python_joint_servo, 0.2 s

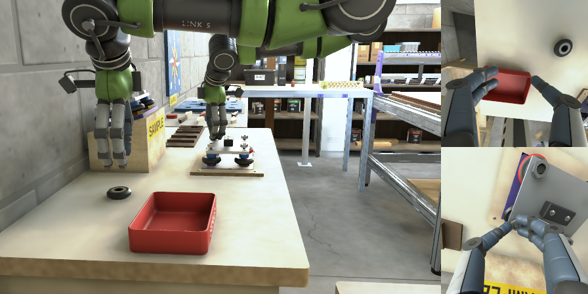R joints -21 18 67 -38 -72 -104, 583 -94 70, -1 0 -100, -69 73 1, 6, tips 0 -12 144, 12 11 146, -12 12 145. L joints 25 18 76 40 -96 90, 558 367 131, 0 0 -100, 37 -93 0, 54, tips 0 36 145, 12 -35 146, -12 -35 146. Torso joints 829. Base. Camera 176 871 291, 36 -90 -24, -93 -37 0
right.servo_j([-0.371, 0.309, 1.166, -0.671, -1.255, -1.816])
right.gripper.move(0.006)
right.move_thumb(0.000, -0.012, 0.144)
right.move_index(0.012, 0.011, 0.146)
right.move_middle(-0.012, 0.012, 0.145)
left.servo_j([0.440, 0.317, 1.333, 0.701, -1.669, 1.578])
left.gripper.move(0.054)
left.move_thumb(0.000, 0.036, 0.145)
left.move_index(0.012, -0.035, 0.146)
left.move_middle(-0.012, -0.035, 0.146)
torso.move(0.829)
base.move(0.000, 0.000, 0.000)

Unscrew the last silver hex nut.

right.servo_j([-0.317, 0.212, 1.301, -0.428, -0.938, -2.438])
right.gripper.move(0.000)
right.move_thumb(0.000, -0.001, 0.139)
right.move_index(0.012, 0.002, 0.142)
right.move_middle(-0.012, 0.004, 0.143)
left.move_index(0.012, -0.034, 0.147)
left.move_middle(-0.012, -0.034, 0.147)
